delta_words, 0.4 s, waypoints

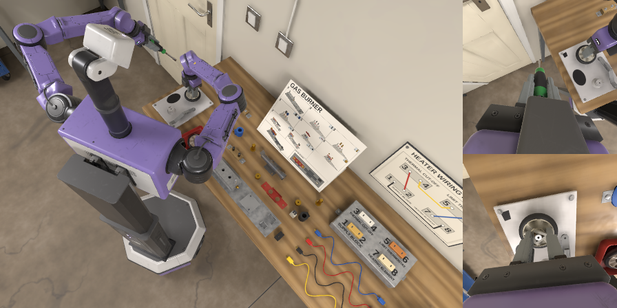R -114 1188 934, 0 100 0, 65 0 -76, 28. L -286 1038 1078, 54 82 20, 12 16 -98, 25. Base. Camera 1250, 6 89 45, 100 -7 0

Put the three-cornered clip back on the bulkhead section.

R right 1 down 14 tipaway 0 close 28 L away 1 close 16 B500500500
